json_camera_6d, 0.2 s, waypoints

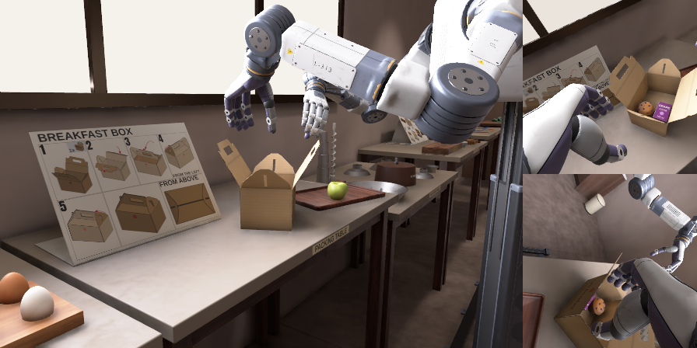R 150 -120 1190, -32 95 -1, 17 4 -99, 69, tips 15 4 124, 21 88 125, 4 89 125, -13 89 122, -28 91 109. L -4 -108 857, 20 86 46, 67 22 -71, 59, tips 15 -10 125, 21 -84 126, 4 -84 125, -12 -85 122, -27 -87 109. Base. Camera 1138, 0 -98 -19
{"right": {"position": [0.150, -0.120, 1.190], "rotation": [0.934, 0.313, 0.170, 0.166, 0.040, -0.985], "gripper": 0.069, "thumb": [0.015, 0.004, 0.124], "index": [0.021, 0.088, 0.125], "middle": [0.004, 0.089, 0.125], "ring": [-0.013, 0.089, 0.122], "little": [-0.028, 0.091, 0.109]}, "left": {"position": [-0.004, -0.108, 0.857], "rotation": [0.719, -0.451, 0.530, 0.666, 0.225, -0.712], "gripper": 0.059, "thumb": [0.015, -0.010, 0.125], "index": [0.021, -0.084, 0.126], "middle": [0.004, -0.084, 0.125], "ring": [-0.012, -0.085, 0.122], "little": [-0.027, -0.087, 0.109]}, "base": [0.000, 0.000, 0.000]}

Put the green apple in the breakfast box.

{"right": {"position": [0.192, -0.117, 1.229], "rotation": [0.940, 0.315, 0.131, 0.132, 0.018, -0.991], "gripper": 0.069, "thumb": [0.015, 0.004, 0.124], "index": [0.021, 0.089, 0.125], "middle": [0.004, 0.089, 0.125], "ring": [-0.013, 0.089, 0.122], "little": [-0.028, 0.091, 0.108]}, "left": {"position": [-0.004, -0.108, 0.857], "rotation": [0.719, -0.450, 0.530, 0.665, 0.224, -0.712], "gripper": 0.060, "thumb": [0.015, -0.010, 0.125], "index": [0.021, -0.084, 0.126], "middle": [0.004, -0.084, 0.125], "ring": [-0.012, -0.085, 0.122], "little": [-0.027, -0.087, 0.109]}, "base": [0.000, 0.000, 0.000]}
